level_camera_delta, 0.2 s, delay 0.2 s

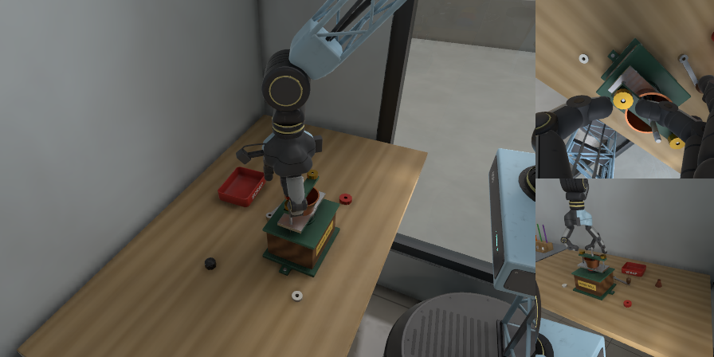R 15 570 619, 0 100 0, -18 0 98, 26, tips 0 -26 159, 30 99 174, 0 23 160, -30 100 174. Camera 767, -4 63 77, 100 6 0

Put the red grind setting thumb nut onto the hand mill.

R525457531500479500511t500495500i500524484m500506500r500523484
